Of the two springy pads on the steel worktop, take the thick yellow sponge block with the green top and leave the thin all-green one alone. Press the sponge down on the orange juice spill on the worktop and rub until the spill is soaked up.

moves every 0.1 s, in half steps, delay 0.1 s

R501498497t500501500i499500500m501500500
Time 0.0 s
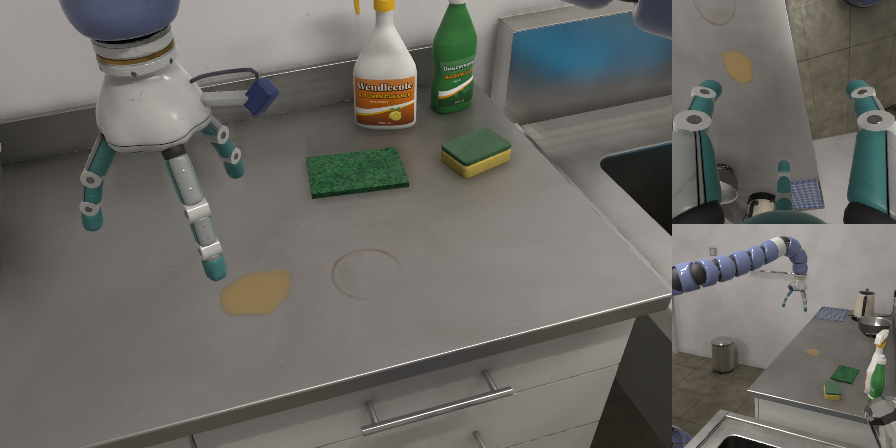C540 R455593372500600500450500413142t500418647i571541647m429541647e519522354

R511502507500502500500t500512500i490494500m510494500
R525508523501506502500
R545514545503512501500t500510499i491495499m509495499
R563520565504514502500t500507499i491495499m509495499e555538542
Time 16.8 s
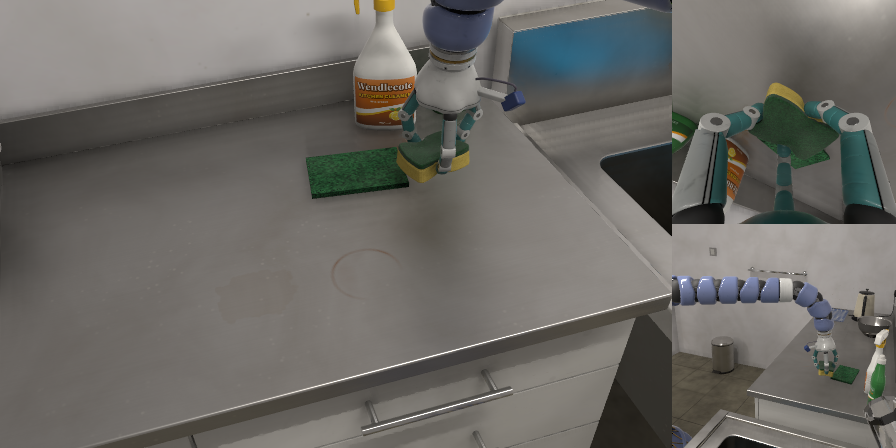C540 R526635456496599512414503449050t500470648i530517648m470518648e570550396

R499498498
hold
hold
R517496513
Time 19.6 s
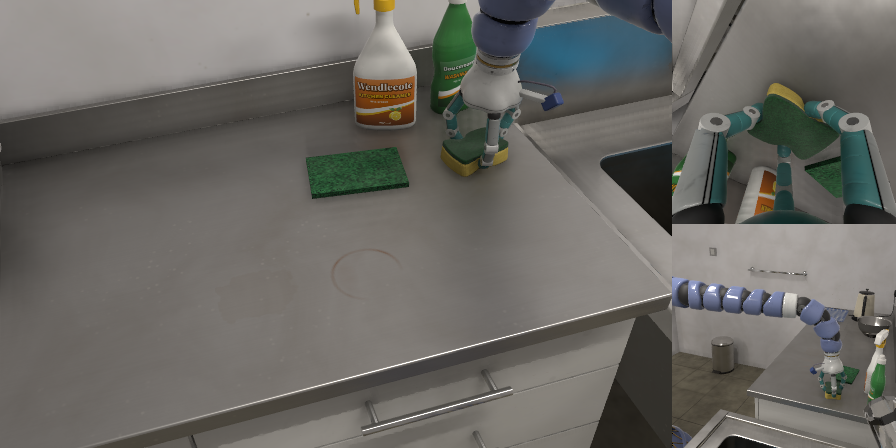C540 R545647475496599512414503449050t500470648i530517648m470518648e575560407

Rt500503499i495497499m506496499
Rt500493500i504502500m497501500
Rt500479499i515508499m486508499
Rt500475498i519511498m481511498
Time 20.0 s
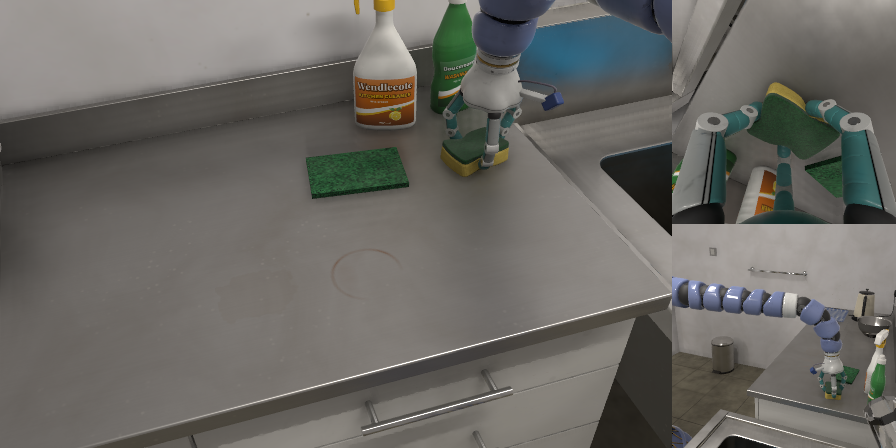C540 R545647475496599512414503449059t500464648i533519649m467519648e575560407

Rt500478498i517510498m483510498
Rt500489499i510506499m490506499
Rt500497500i503502500m497502500
Rt500501500
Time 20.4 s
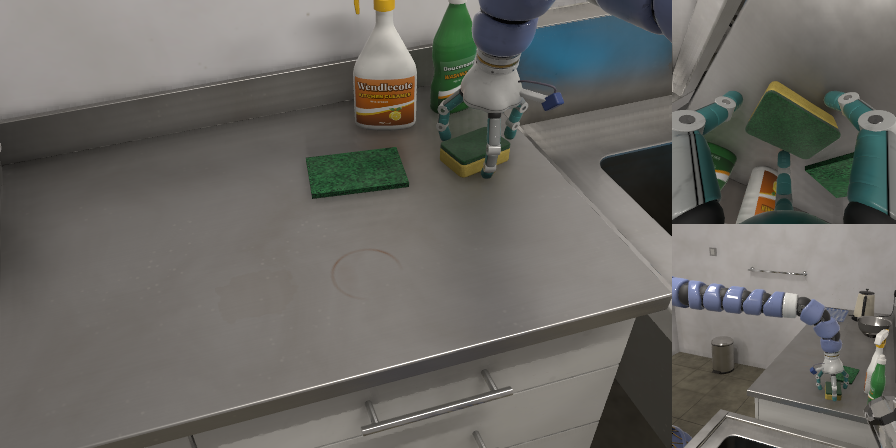C540 R545647475496599512414503449102t500441646i551529647m449529647e575560407

R501490495i499500500
R501472495
R501448495
R502422496
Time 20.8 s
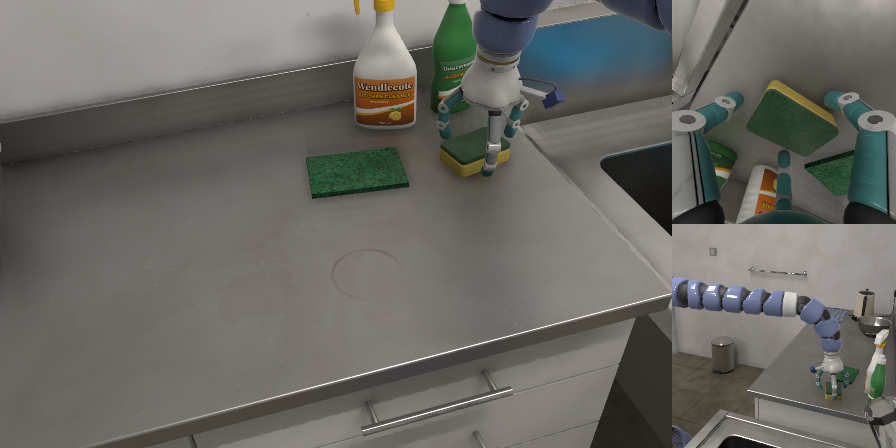C540 R545645475496599512414503450100t500442646i550529647m450529647e575559407

R501400497
R502388496
R500392493
R503406494
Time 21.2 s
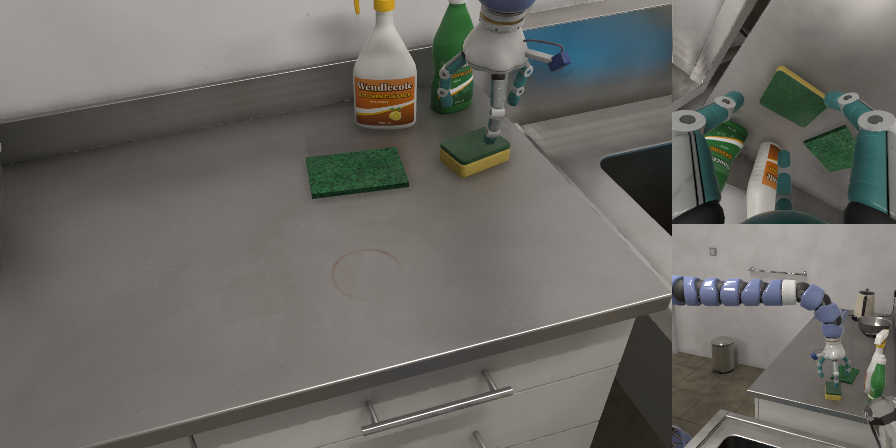C540 R545629475496599513414503450100t500442646i550529647m450529647e577549406

R501428495
R501456495
hold
hold
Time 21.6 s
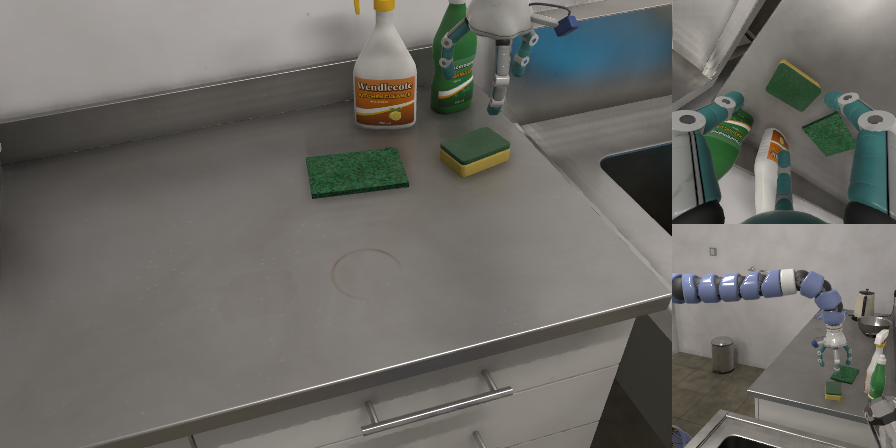C540 R545619475496599513414503450100t500442646i550529647m450529647e578542406

hold
hold
hold
hold
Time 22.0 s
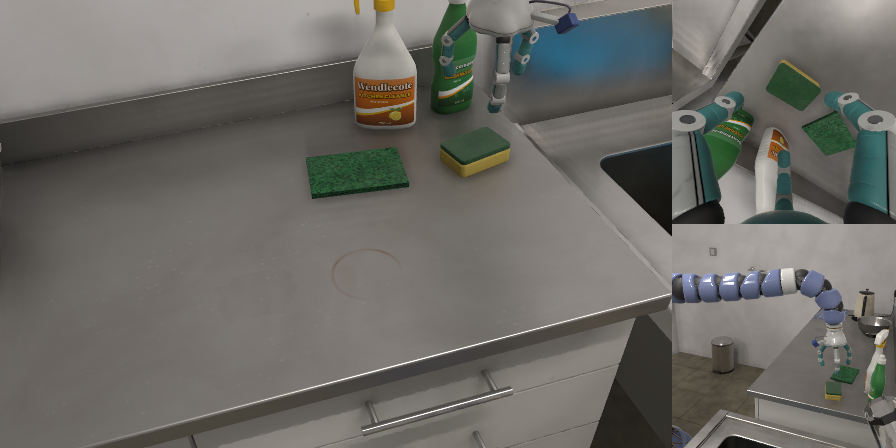C540 R545618475496599512414503450100t500442646i550529647m450529647e578542406

hold
hold
hold
hold
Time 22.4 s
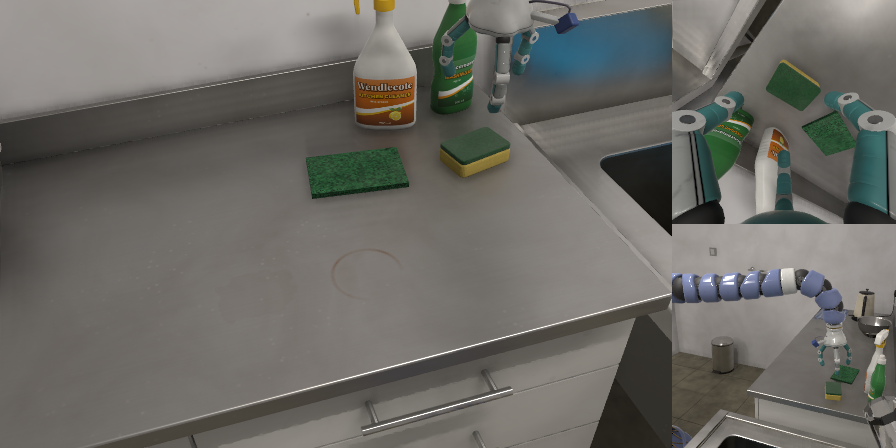C540 R545618475496599512414503449100t500442646i550529647m450529647e578541406

hold
hold
hold
hold
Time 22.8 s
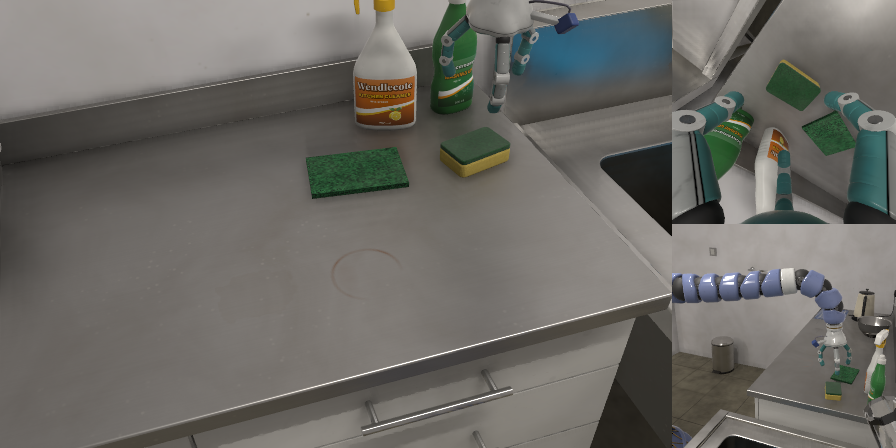C540 R545618475496599512414503449100t500442646i550529647m450529647e578541406

hold
hold
hold
hold
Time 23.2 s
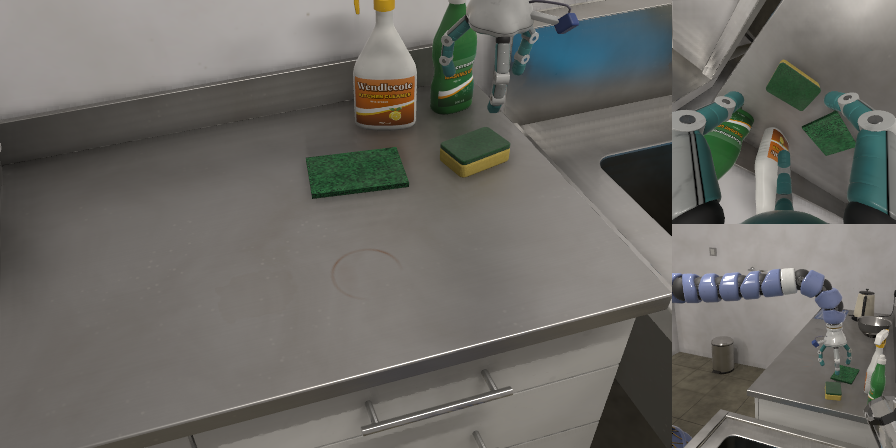C540 R545618475496599512414503449100t500442646i550529647m450529647e578541406

hold
hold
hold
hold
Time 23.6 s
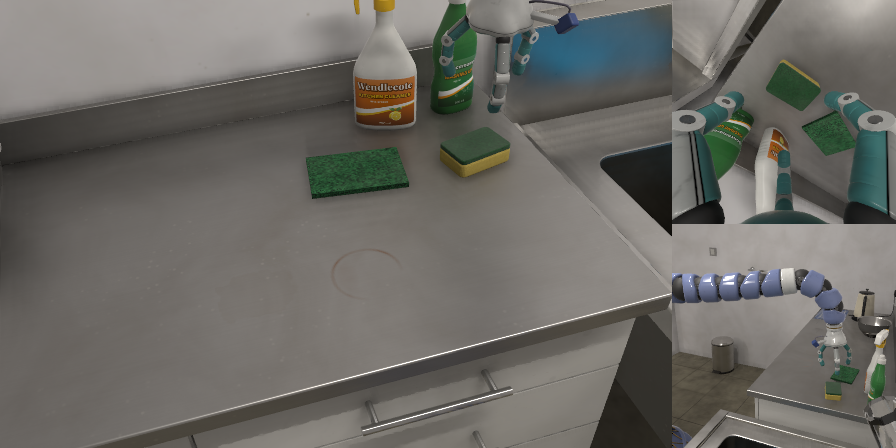C540 R545618475496599512414503449100t500442646i550529647m450529647e578541406

done
